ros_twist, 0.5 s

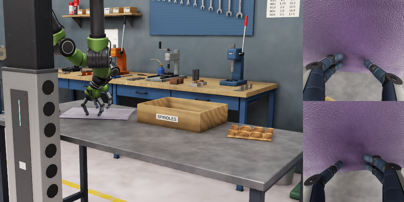R 330 65 29, 1 -2 -100, 49 -87 2, 50, tips 0 -34 145, 12 33 147, -12 33 147. L 516 173 29, 2 -2 -100, -49 87 -3, 49, tips 0 34 145, 12 -33 147, -12 -32 147. Base. Camera -1140 -1418 458, 79 58 -17, 59 -80 0

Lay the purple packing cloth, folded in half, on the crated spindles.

right_twist: {linear: {x: -0.001, y: 0.001, z: -0.014}, angular: {x: 0.00, y: 0.00, z: 0.00}}
right_gripper: {position: 0.050}
right_thumb: {thumb_x: 0.000, thumb_y: 0.000, thumb_z: 0.000}
right_index: {index_x: 0.000, index_y: 0.000, index_z: 0.000}
right_middle: {middle_x: 0.000, middle_y: 0.000, middle_z: 0.000}
left_twist: {linear: {x: 0.000, y: 0.000, z: -0.015}, angular: {x: 0.00, y: 0.00, z: 0.00}}
left_gripper: {position: 0.050}
left_thumb: {thumb_x: 0.000, thumb_y: 0.000, thumb_z: 0.000}
left_index: {index_x: 0.000, index_y: 0.000, index_z: 0.000}
left_middle: {middle_x: 0.000, middle_y: 0.000, middle_z: 0.000}
cmd_vel: {linear: {x: 0.000, y: 0.000}, angular: {z: 0.000}}
